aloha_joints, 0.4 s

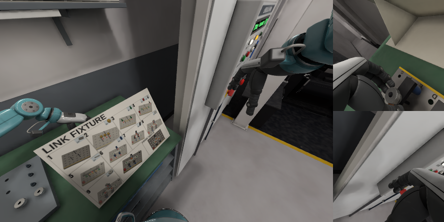R joints 89 48 -44 131 74 -115 68, 405 -208 358, 0 0 -100, 100 0 0, 96, tips 15 -12 123, 21 106 124, 4 106 125. L joints 36 71 -35 86 101 -62 -52, 462 422 87, -1 1 -100, -62 79 2, 35, tips 16 -21 124, 24 -72 125, 6 -71 125. Torso joints 356. Base. Camera 134 2 556, 72 2 -69, 3 -100 0
[0.635, 1.235, -0.617, 1.507, 1.771, -1.079, -0.912, 0.37, 0.016, -0.021, 0.124, 0.024, -0.072, 0.125, 0.006, -0.071, 0.125, 1.547, 0.831, -0.775, 2.282, 1.297, -2.010, 1.190, 1.00, 0.015, -0.012, 0.123, 0.021, 0.106, 0.124, 0.004, 0.106, 0.125, 0.356, 0.000, 0.000, 0.000]

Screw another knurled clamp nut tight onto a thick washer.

[0.512, 1.393, -0.657, 1.802, 1.345, -0.745, 0.019, 0.38, 0.015, -0.021, 0.125, 0.024, -0.073, 0.126, 0.006, -0.072, 0.125, 1.547, 0.830, -0.776, 2.282, 1.295, -2.011, 1.189, 1.00, 0.015, -0.012, 0.123, 0.021, 0.106, 0.124, 0.004, 0.106, 0.125, 0.356, 0.000, 0.000, 0.000]
